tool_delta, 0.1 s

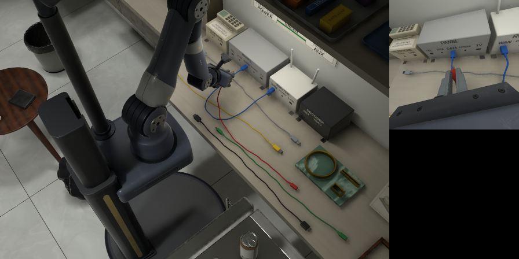R 19 1315 1132, 47 64 61, 79 1 -61, 11. Camera 1418, -7 83 55, 100 9 0

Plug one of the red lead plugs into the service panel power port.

R509515514485500511489
